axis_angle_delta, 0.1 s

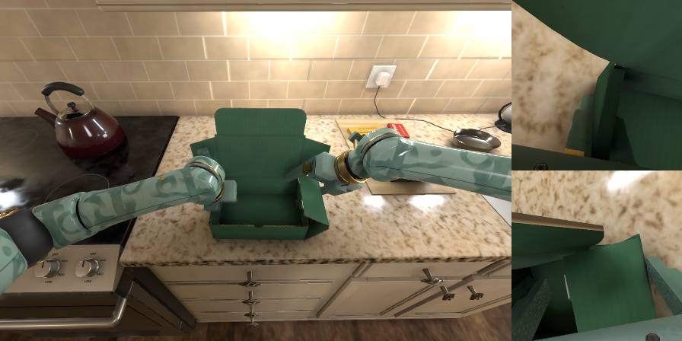R 491 -132 91, 39 44 -81, -1 -88 -48, 97. L 499 100 21, 47 -1 -88, -1 -100 1, 9. Base. Head 0 46. Camera 128 -1 511, 70 0 -72, 0 -100 0

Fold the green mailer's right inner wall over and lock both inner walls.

right position: 0.1 1.3 0.0; rotation: -1.00 0.00 0.00 3.5; gripper: 7.7
left position: 0.1 -0.1 -1.0; rotation: -0.40 -0.92 0.01 1.9; gripper: 0.0
base: 0.0 0.0 0.0
